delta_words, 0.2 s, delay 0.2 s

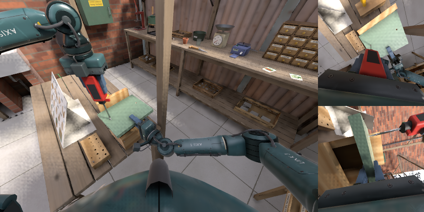R -124 421 347, -73 0 68, -1 -100 -1, 18. L -224 246 341, 0 100 1, 100 0 3, 42. Base. Head 0 44. Camera 631, 0 69 72, 100 0 0

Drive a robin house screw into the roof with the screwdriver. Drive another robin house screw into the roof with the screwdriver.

R left 1 down 1 away 1 tipright 1 close 18 L up 10 near 1 tipaway 0 close 10 B500500500
